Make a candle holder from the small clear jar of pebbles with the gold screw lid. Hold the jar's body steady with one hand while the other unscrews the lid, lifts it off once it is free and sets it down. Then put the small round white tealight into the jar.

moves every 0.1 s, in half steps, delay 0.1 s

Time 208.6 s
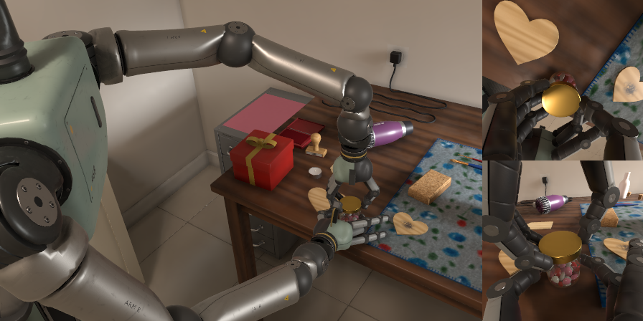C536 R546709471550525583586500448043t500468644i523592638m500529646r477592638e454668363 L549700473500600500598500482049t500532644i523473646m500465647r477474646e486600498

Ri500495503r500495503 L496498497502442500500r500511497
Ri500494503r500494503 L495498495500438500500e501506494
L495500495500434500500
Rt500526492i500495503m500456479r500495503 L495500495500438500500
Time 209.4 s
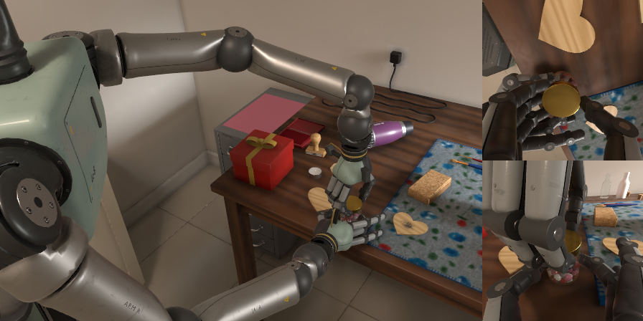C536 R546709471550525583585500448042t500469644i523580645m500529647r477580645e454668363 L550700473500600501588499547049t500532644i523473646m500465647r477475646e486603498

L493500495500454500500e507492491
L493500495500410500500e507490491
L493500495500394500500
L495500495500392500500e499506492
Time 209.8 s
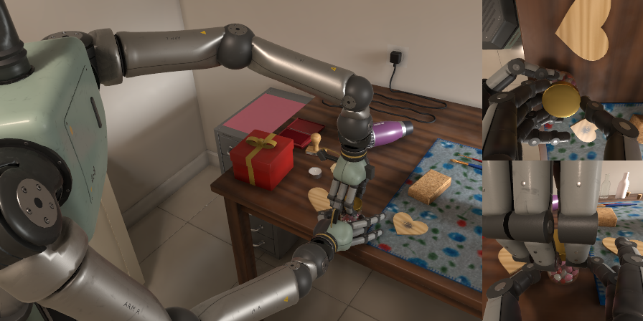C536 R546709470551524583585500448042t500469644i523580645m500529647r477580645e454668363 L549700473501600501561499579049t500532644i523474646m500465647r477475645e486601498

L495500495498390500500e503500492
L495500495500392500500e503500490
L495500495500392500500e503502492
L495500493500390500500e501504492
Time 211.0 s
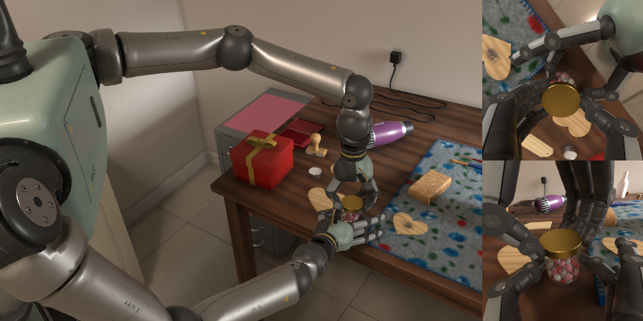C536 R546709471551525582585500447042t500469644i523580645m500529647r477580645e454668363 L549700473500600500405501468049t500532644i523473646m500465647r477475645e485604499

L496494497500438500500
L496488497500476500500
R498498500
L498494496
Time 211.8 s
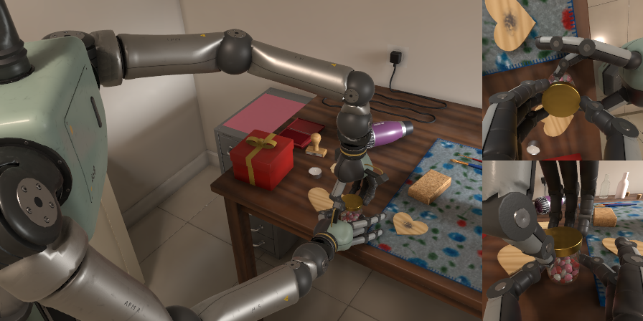C536 R546709471551524582585500447042t500469644i523580645m500528647r477580645e454668363 L549698473500600500418500443049t500532644i523473646m500465647r477475645e485605499

hold
L499476510500506500500e504480502
L501460526500516500500e503464512
L503468558500536500500e495468523
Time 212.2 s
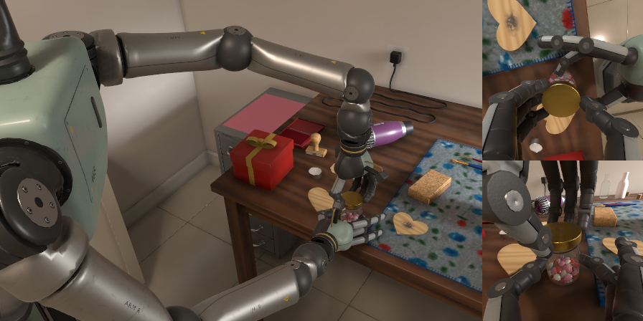C536 R546709471551524583585500447042t500469644i523580645m500528647r477580645e454668363 L550694475500600500415500448049t500532644i523473646m500465647r477475645e485601502

L502490584500558502500m500523494r500509498e491482523
L503500594500572502500e490486519
L505504590500576500500e494490515
L504508586500578500500e497496506
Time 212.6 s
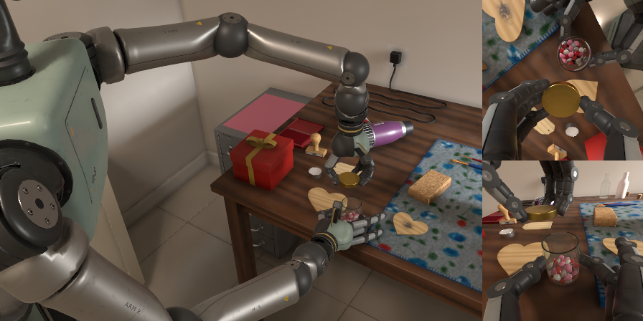C536 R546709471551525582585500447042t500469644i523580645m500528647r477580645e454669363 L550694492500600500401500488049t500532644i523473646m500465647r477475646e483598506

L501522578500576500500e500504498
L501542560500570500500
L501558540500562500500
L498562520500544500500
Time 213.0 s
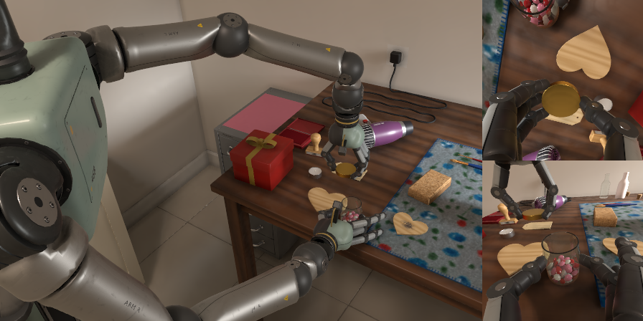C536 R546709471551525582585500447042t500469644i523580645m500528647r477580645e454668363 L551701508500600500409500541049t500532644i523473646m500465647r477475646e483598508

L499554510500526498500
L496542502500512498500
Rt500521494m500467486 L496530500t500478494i500510498m500518496r500507499
Rt500507499m500488497 L496514498t500492498i500503499m500506499r500502499
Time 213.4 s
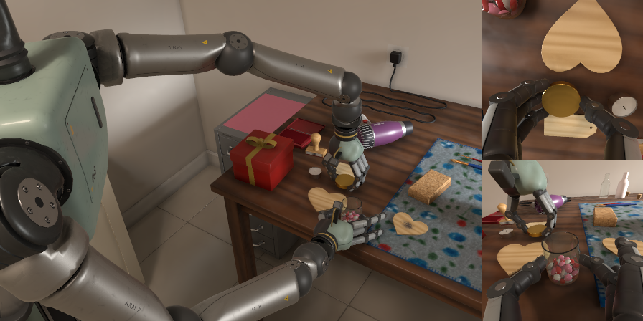C536 R546709471551525582585500447042t500469644i523580645m500528647r477580645e454668363 L552712510500600500418500557049t500532644i523473646m500465647r477475646e484607502

Rt500499500m500500501 Lt500501500i500499500m500499500r500499500
Rm500501500
Rt500499500 Li500499500m500499500r500499500
Rm500500499 Lt500500499i500499500m500499500r500499500
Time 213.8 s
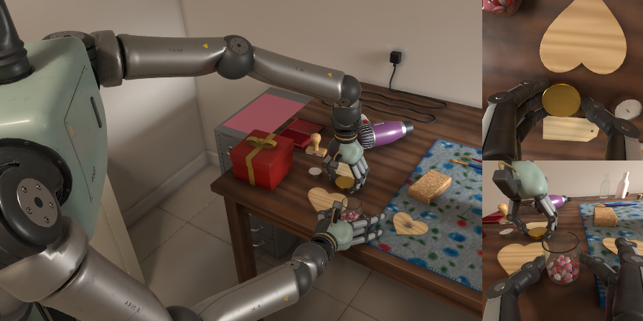C536 R546709471551525582585500447046t500467644i523580645m500531647r477580645e454668363 L552714510500600500417500556053t500534645i523472646m500464647r477473646e484608500

Rt500497500m500502500 Lt500502500i500497500m500497500r500497500
Rt500493500i500507496m500507500r500507496 Lt500507500i500490500m500493500r500490500
Rt500489500i500513492m500510499r500513492 Lt500509500i500490500m500491499r500486500
Rt500493500i500517489m500508499r500517489 Lt500506501m500491500r500490501
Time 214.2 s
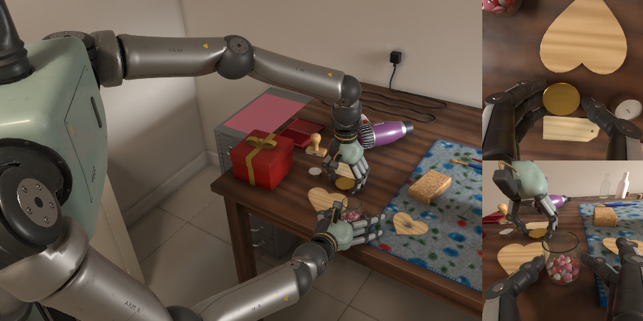C536 R546709471551525582585500447057t500462645i523585642m500536647r477585642e454668363 L552714510500600500417500556063t500539645i523464646m500459647r477465646e484608501

Ri500515489m500504500r500515489 Lt500502501m500495500r500495501
Ri500511492r500511492 Lm500501500
Lt500499500
Ri500504497r500504497 Lm500503500
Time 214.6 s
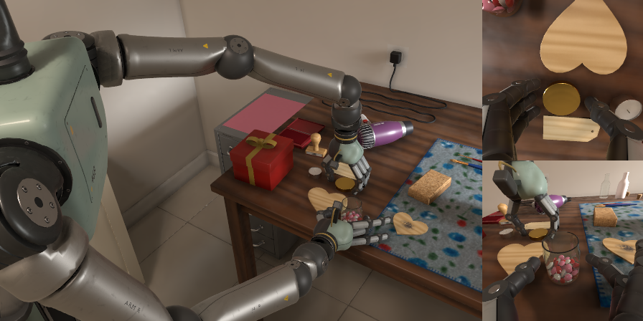C536 R546709471551525582585500447065t500458644i523600631m500541647r477600631e454668363 L552714510500600500417500556069t500541645i523461646m500455647r477460647e484608500

Rt500500501 Lm500503500
Lm500503500
Lm500503500
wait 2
L494498497m500501500
hold
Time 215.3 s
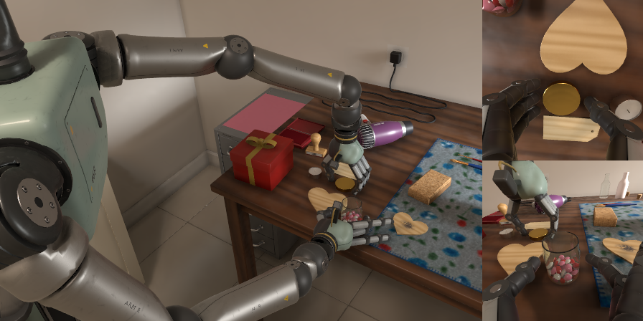C536 R546709471551525582585500447065t500458645i523602629m500541647r477602629e454668363 L552714510500600500417500556064t500541645i523461646m500460647r477460647e484608500

hold
L494498499
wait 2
R488494481 L494474497r500501500
R475488463 L494450499502498502500
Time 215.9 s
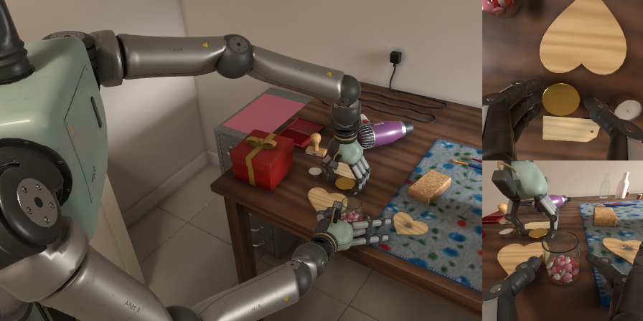C536 R546709471551525582585500447065t500458645i523602629m500541647r477602629e454668363 L552714510501600500417501556063t500541645i523461646m500460647r477460647e484608501

R468482449 L490434503502488500500
R463478444 L484432504502480500500
R466472448e471510441 L481438510502476502500
R470464453e475504447 L481446510502474502500
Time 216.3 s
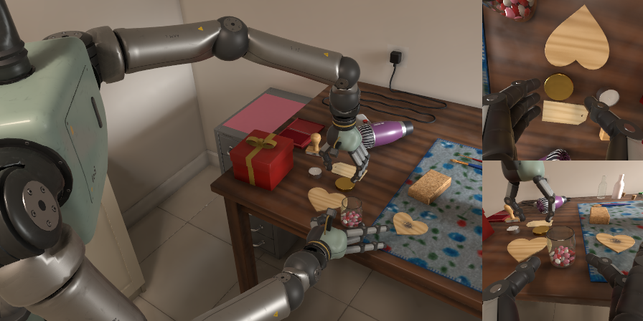C536 R540706461551525582585500447065t500458645i523602629m500541647r477602629e447672353 L550702511500600501413500550063t500541645i523461646m500460647r477461647e481599510

R477460462 L483450510502476502500
R481462472 L483454510502482500500
R488476485 L487474506502490500500
L494490503
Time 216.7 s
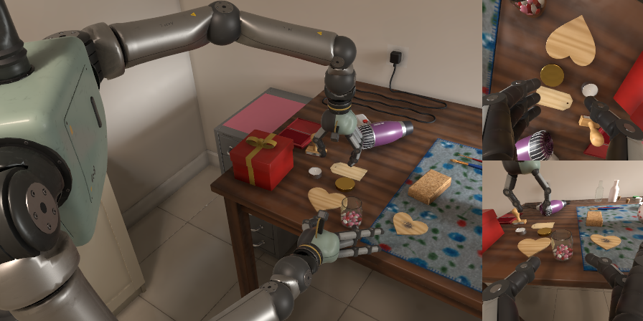C536 R535698453551525582585500447065t500458645i523602629m500541647r477602629e441673343 L547691514500600503406499534063t500541645i523461646m500460647r477461647e478593517

hold
hold
hold
hold
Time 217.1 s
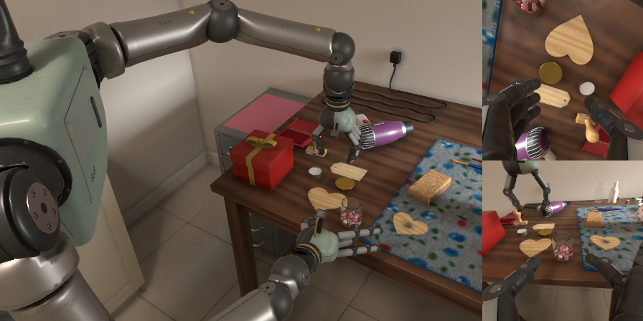C536 R535698452551525582585500447065t500458645i523602629m500541647r477602629e441673342 L547690514499600503405498533063t500541645i523461646m500460647r477461647e478592517

Lt500502501i500496501m500499501r500496500
Lt500511502i500483502m500490502r500485501
Lt500522503i500459496m500478502r500459496
Lt500530500i500449488m500472500r500449488
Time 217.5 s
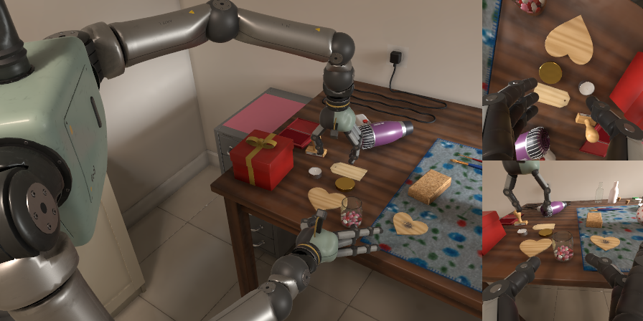C536 R535698452551525582585500447065t500458645i523602629m500541647r477602629e441673342 L546690514499600503405498533074t500546646i523451648m500455648r477452648e478592517

Lt500523499i500459485m500475498r500459486
Li500479489r500475486
Lt500510497i500489492m500494498r500486490
Lt500505498i500493495
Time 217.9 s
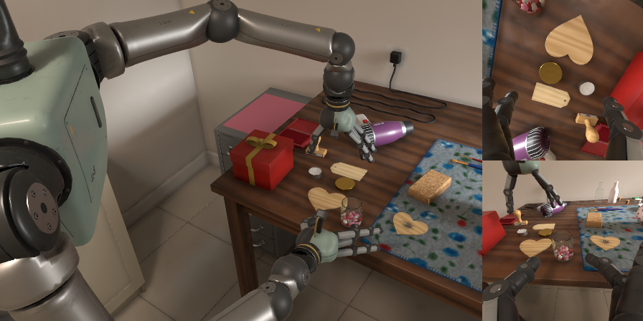C536 R535698452551525582585500447065t500458645i523602629m500541647r477602629e441673342 L546690514499600503405498533126t500572646i523404634m500426647r477402632e478592517

Li500494496
R491492495496502500500 L486502504500492500500t500498499i500496497m500503500
R478480488489506505500 L465510514500474500500t500494500m500506500e481502528
R468468484481510508500 L450520522502458498500t500491500m500509500
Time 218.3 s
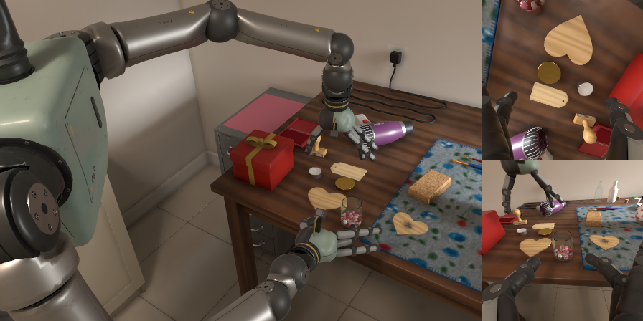C536 R533696451552529580584499446065t500458645i523602629m500541647r477602629e439673341 L543691516499600503403498524125t500572645i523397629m500430647r477397629e475592520

R464464482475514511500 L445526527504446498500t500489500m500510500
R466466482471516514500 L453534526502442500500t500490500m500511500
R468468482471516514500 L470542522502448500500t500492500m500511500
R470470481473514513500 L484546518502460498500t500494500m500511500
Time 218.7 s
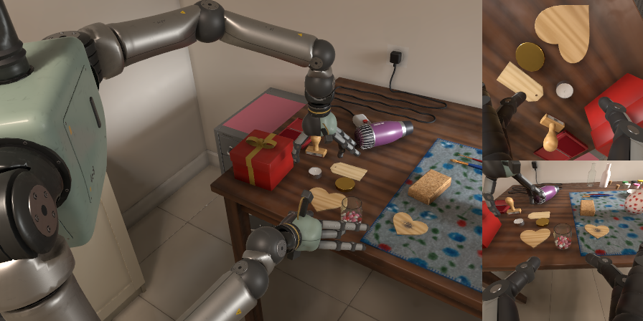C536 R527690448557546568579495438065t500458645i523602629m500541647r477602629e435674340 L535698521499600504401499488103t500561645i523397629m500441647r477397629e470596528

R472472483475512513500 L492540513502474498500t500495500m500511500
R472474485479510511500 L493526509502488500500t500494499m500512500
R474476485483508506500 L496510502t500493499m500512500
R480482488489506505500 L498500498t500492499m500512500
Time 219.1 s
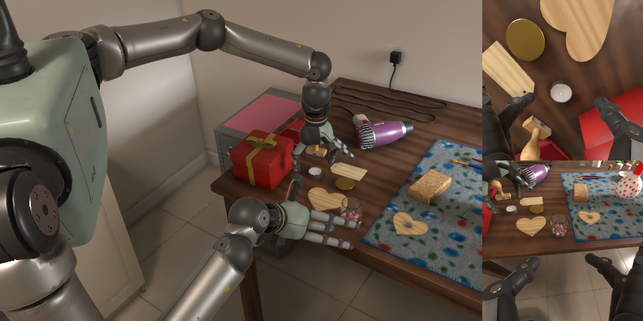C536 R520684444558562553573490433065t500458645i523602629m500540647r477602629e436674342 L533706524498600505404500471080t500554645i523397629m500456647r477397629e468602528

Lt500491500m500505500
R496496498 Lt500491500m500505500
Lt500491500
Lt500491500
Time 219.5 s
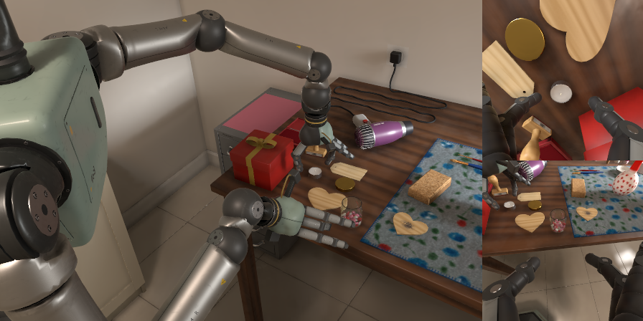C536 R519683443557564551572489432065t500458645i523602629m500540647r477602629e437674343 L533706524498600505404500472064t500545645i523397629m500463647r477397629e468602528

Lt500501500m500502500
Lt500495500i500501501m500513498r500502502
L500496498t500499500i500500499m500501500r500501500
L502496498t500495500m500498500
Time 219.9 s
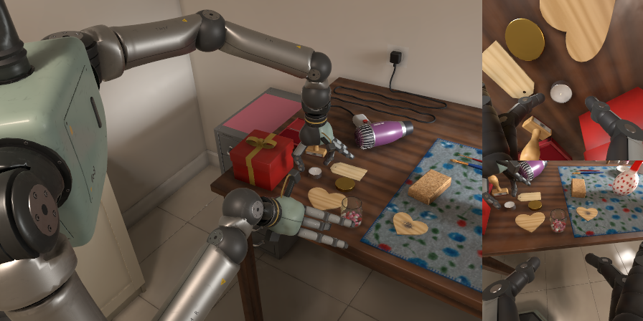C536 R519683443557564551572489432065t500458645i523602629m500540647r477602629e437674343 L533706524498600505404500472052t500541645i523398630m500471646r477398630e468602528

Lt500496500r500499499
Li500496497r500496496
Li500496496r500496496
L498500500i500497497m500501500r500497497
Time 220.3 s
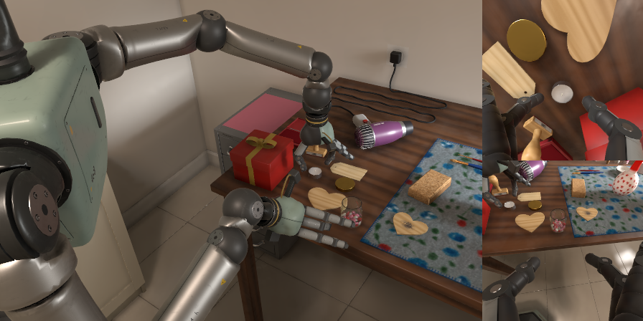C536 R519683443557564551572489432065t500458645i523602629m500540647r477602629e437674343 L534706524498600505404500472055t500538645i523399631m500465647r477400631e469602528

L497514504t500498500m500503500r500498498
L497528508t500494499i500502502m500509499r500499499
L497530506t500498500i500500501m500502500r500497497
L498522500m500498500
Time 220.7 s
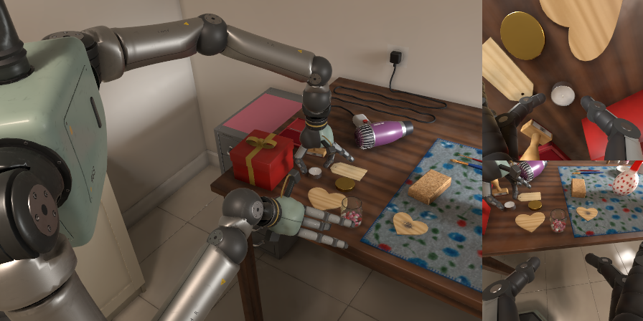C536 R519683443557564551572489432065t500458645i523602629m500540647r477602629e437674343 L533710525498600505404500472047t500535645i523398630m500470646r477401633e469604527

L498510498i500499499
L498502498
hold
hold
Lt500496500m500503500
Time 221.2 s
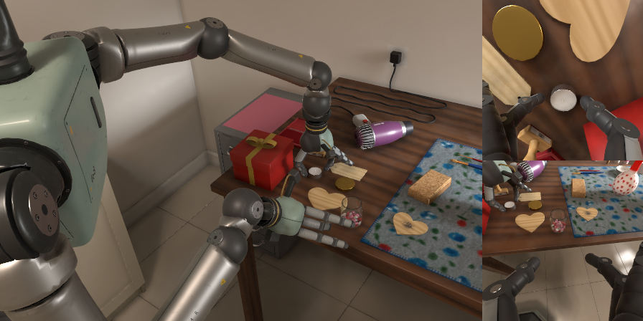C536 R519683443557564551572489432065t500458645i523602629m500540647r477602629e437674343 L533713525498600505404500472051t500535645i523399631m500467646r477401633e470606526

Lt500493500m500507500
Lt500490500m500510500
Lt500488500m500512500
Lt500497499i500499499m500504499
Lt500495498i500501501m500508498r500499499
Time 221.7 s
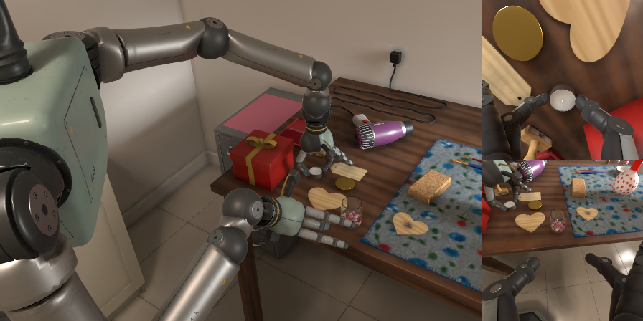C536 R519683443557564551572489432065t500458645i523602629m500540647r477602629e437674343 L534713525498600505404500472034t500527646i523399631m500475647r477401633e470606526

Lt500492497i500504504m500513496r500502502
Li500507505r500505504
L499482492t500491498i500508506m500513496r500506504
L500456486i500507505r500506504e502474504
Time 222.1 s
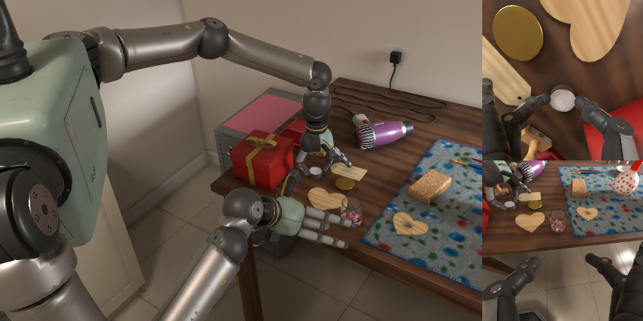C536 R519683443557564551572489432065t500458645i523602629m500540647r477602629e437674343 L533712525498600505404500472033t500526645i523405636m500476646r477405636e470606526

L503432477i500507504r500505504e503460506
L506416469i500507504r500507504e504460503
L512420452500506500500i500507504e511458491
L518440431500520500500i500507504r500504502e525456473
